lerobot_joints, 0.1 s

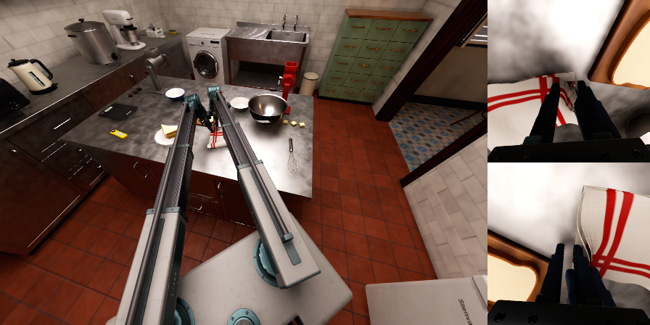R joints 10 208 208 3 -90 -81, 857 -306 15, 2 5 -100, -94 34 0, 13. L joints -25 226 226 15 -77 -89, 845 -266 28, 9 -33 -94, 92 -34 20, 27. Torso joints 663. Camera 27 -38 708, 54 -31 -78, -49 -87 0
{"right_j1.pos": 10.5, "right_j2.pos": 207.5, "right_j3.pos": 208.1, "right_j4.pos": 3.0, "right_j5.pos": -89.6, "right_j6.pos": -80.6, "right_grip.pos": 17, "left_j1.pos": -24.8, "left_j2.pos": 226.0, "left_j3.pos": 226.2, "left_j4.pos": 15.5, "left_j5.pos": -77.4, "left_j6.pos": -88.7, "left_grip.pos": 33, "t1.pos": 663.4}

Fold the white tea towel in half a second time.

{"right_j1.pos": 12.3, "right_j2.pos": 204.9, "right_j3.pos": 205.4, "right_j4.pos": 9.0, "right_j5.pos": -88.4, "right_j6.pos": -82.5, "right_grip.pos": 17, "left_j1.pos": -24.8, "left_j2.pos": 226.1, "left_j3.pos": 226.3, "left_j4.pos": 15.5, "left_j5.pos": -77.5, "left_j6.pos": -88.7, "left_grip.pos": 33, "t1.pos": 662.9}
